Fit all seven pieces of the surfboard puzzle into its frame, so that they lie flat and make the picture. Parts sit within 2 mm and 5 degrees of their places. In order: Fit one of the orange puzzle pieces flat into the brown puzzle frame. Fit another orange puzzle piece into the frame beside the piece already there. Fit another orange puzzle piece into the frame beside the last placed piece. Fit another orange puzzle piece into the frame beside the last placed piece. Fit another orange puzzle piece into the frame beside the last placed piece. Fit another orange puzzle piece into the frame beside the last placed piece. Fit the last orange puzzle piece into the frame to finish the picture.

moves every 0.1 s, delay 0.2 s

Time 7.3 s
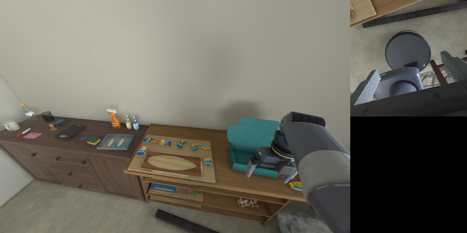C532 R586603312500600499598499482110e542531242

hold
B501503500
B505512500
B509524501
B513535501
B517545501
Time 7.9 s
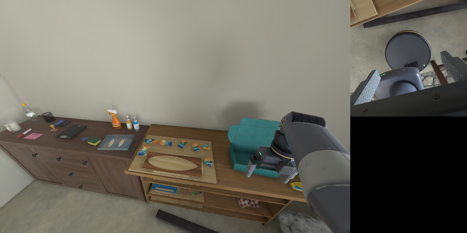C531 R586603312500600500598500482110e542531242

B520552502
B521557503
B521560503
B521560503
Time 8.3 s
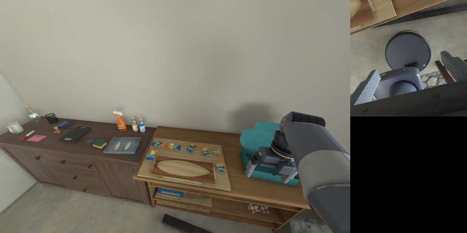C532 R586603312500600499598500482110e542531242

B520557502
B519552502
B517546502
B514537502
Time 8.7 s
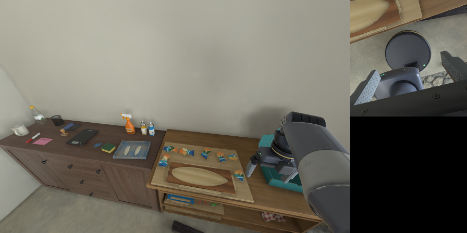C532 R586603312500600499598499482110e545531240

B510527501
B505515500
hold
hold
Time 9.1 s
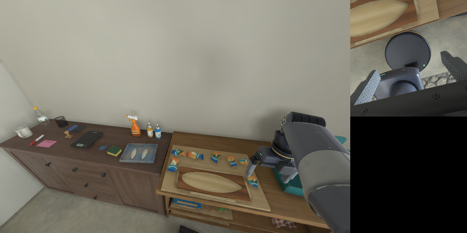C532 R587603312501600499598499482110e543531241

hold
hold
hold
hold
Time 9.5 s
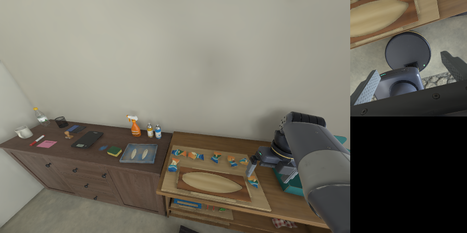C532 R586603312500600499598499482110e542531242

R504505504500500500460
R509512508500500500460
R517523516500500500460
R523533523500501500460
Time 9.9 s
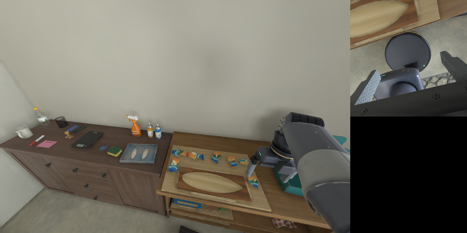C532 R588605314500600499598499482100e544530244

R527539527500501500460
R528541527500500500460
R528541527501500500460
R528542527501501499465
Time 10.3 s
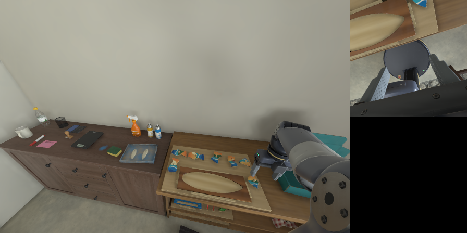C532 R597619323500600499598500481068e551531256

R527542526
R526542526
R524542524
R523542522
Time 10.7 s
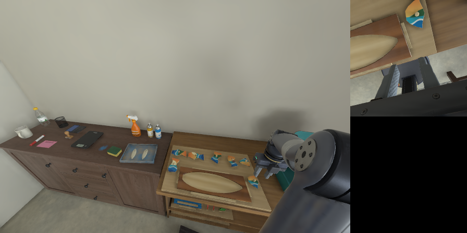C532 R609638335500600499598500481032e564536274

R521542521
R520541520500501500500
R516535515
R511528510
